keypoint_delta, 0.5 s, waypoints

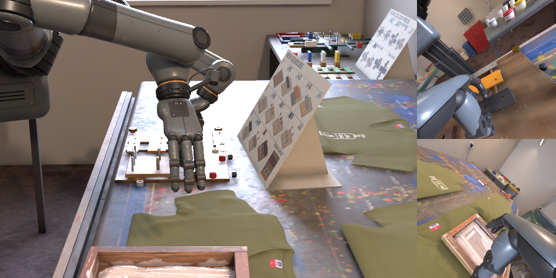R -39 466 1206, -1 100 1, 21 1 -98, 96, tips 17 -13 122, 29 106 123, 6 107 125, -18 107 121. L -69 630 1882, -1 100 0, 96 0 27, 13, tips 17 -25 108, 26 -66 108, 6 -44 65, -13 -42 57. Base. Camera 657, 0 32 95, 100 0 0

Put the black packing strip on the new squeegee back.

R499500500 L447453424487499494512499502t501494497i499505498m500499498r500499499 B500500500
